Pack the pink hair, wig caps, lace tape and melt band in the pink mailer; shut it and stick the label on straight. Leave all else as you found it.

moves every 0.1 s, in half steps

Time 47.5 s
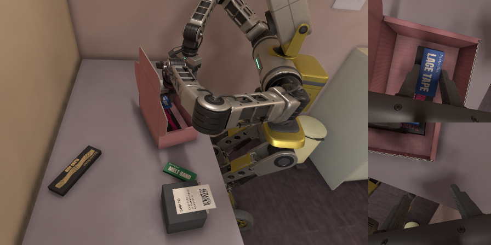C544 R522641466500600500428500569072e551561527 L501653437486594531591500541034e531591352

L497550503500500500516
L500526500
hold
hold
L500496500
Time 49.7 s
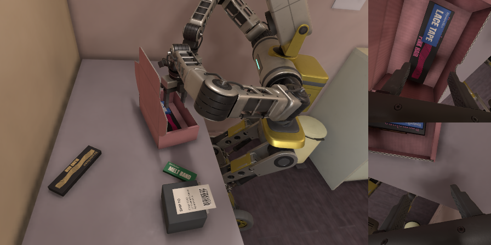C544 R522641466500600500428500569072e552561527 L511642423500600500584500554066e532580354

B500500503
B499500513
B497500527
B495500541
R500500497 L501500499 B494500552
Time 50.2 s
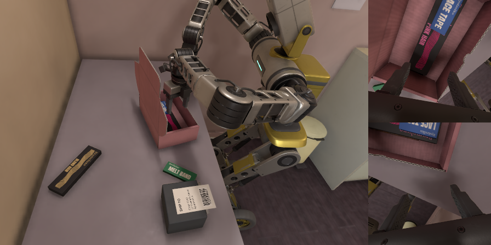C544 R522641457500600500422500562072e546561522 L515642413500600500579500562066e540580348

B493499562
L500500497500498500500 B492499569
B492499574
L501500499 B492500575
B492500573
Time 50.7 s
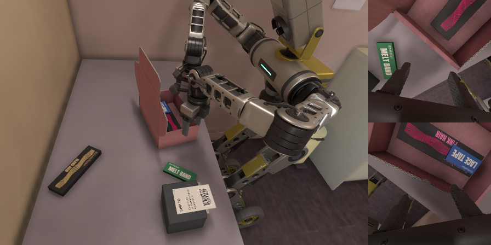C544 R524641432500600500408500540072e531561502 L529642388500600500559500581066e570580332

B492500569
B493499562
B494499552
L499500501 B495500539
L499500501 B497500526
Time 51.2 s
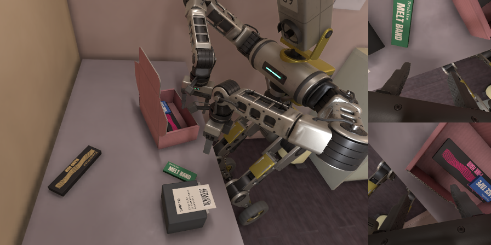C544 R531641415500600500402500521072e523561483 L544642372500600500542500591066e597580325

L499500501 B499500512
R497500503 L497500503500502500500
hold
hold
hold
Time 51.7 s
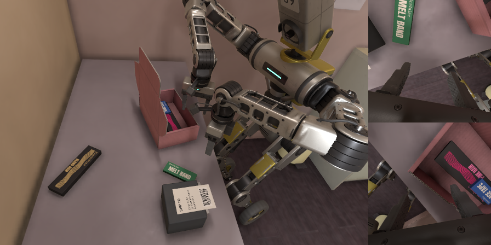C544 R531641414500600500402500520072e523561481 L545642372500600500542500591066e599580325

L483508492
L464518483
L443532474
L430538467
L424540464
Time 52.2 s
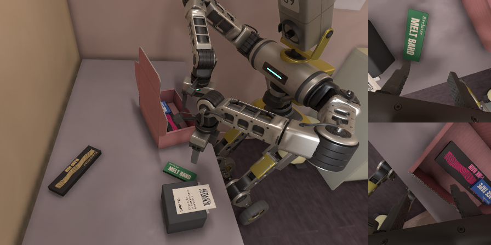C544 R531641414500600500402500520072e523561481 L532649366500600500542500591066e594584327

L427540464e460522528
L441532472e468516525
L458520480
L478510491
hold
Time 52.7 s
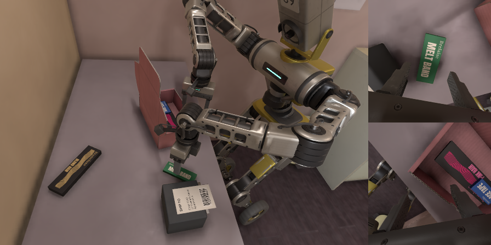C544 R531641414500600500402500520072e523561481 L520655360500600500542500591066e586589333

hold
L500498500500498500500
hold
L500500500
R499500501 L500504500
R492494512 L500518500
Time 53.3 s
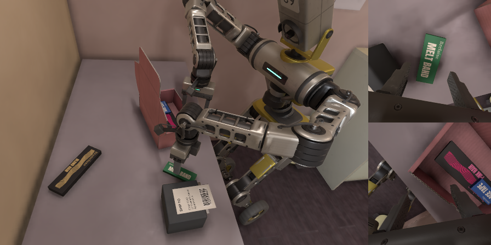C544 R531641414500600500402500520072e523561481 L520656360500600500541500591066e586589333

R481488526 L501536499
R469482539 L500548500
R461478551499502499500 L500552500
R454472561493516496500 L500544500
R451470564487534493482 L500532500499500501469
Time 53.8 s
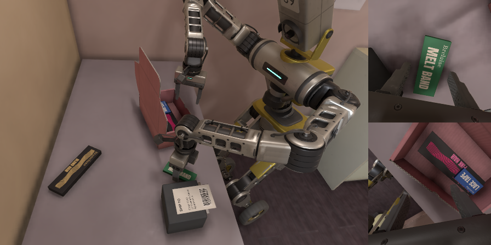C544 R522636425501600497403502524072e523562496 L520667360500600500541500591066e585596333

R450468563484548488500e519518600 L501516501
R451468561481558482500e524524597 L500506500
R450468560478568477500e524540597
R451468558476574470500e524556591
R451466558476580461500
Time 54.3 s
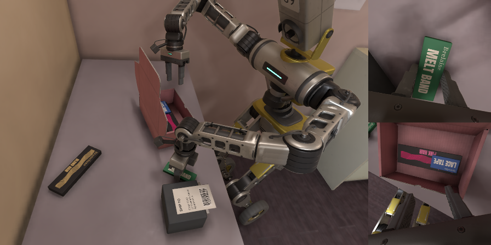C544 R509627442512596474433527570054e529572523 L520669360500600500541500591041e585596333

R449464554477586451482 L500498500
R445458544480588443500 L500478500
R440452535481586436500 L500454500
R435446516484580430500 L500444500e504468498
R431442501488574425482e478502474 L500450500e503470500
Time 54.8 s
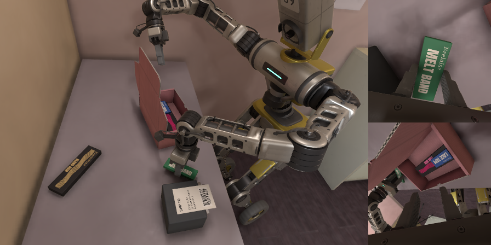C544 R493615452527576441523554581036e533580532 L520661360499600500541501591040e586593333

R430440484490564425500e466494454 L500470500
R433442475492554427500 L500490500
R440444474493544431500
R447452478495538438500
R458462483497532442500
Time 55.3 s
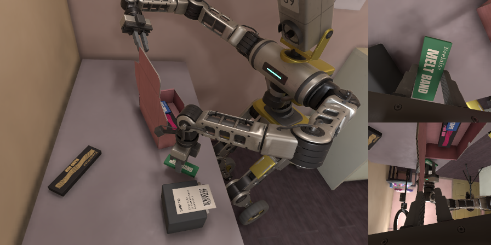C544 R477600447536551422583521552018e523578517 L520657360500600500541500591040e586590333

R471472487497524451500
R486486492498514470500
hold
hold
R500500500500500500500
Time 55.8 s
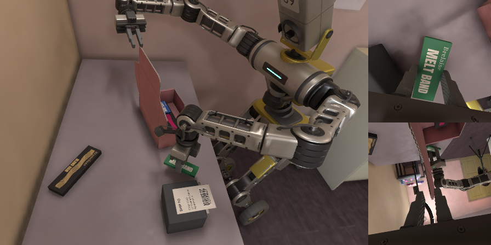C544 R473596445537540417591500541018e521580513 L520657360500600500541500591040e586590333

hold
L503498503500502500500
L511488518500512500500
L518474539500522500500
L529458563500530500500
L538448582501534499500
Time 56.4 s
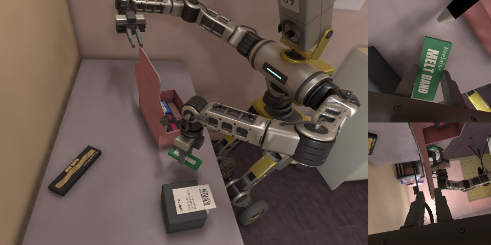C544 R473596445538540417591500541018e521580513 L524652368500600500554501584040e587587333

L531446595501540499500e487464523
L515452604500544500500
L485466607500544500500
L458482606501542499500
L440492602501538499500
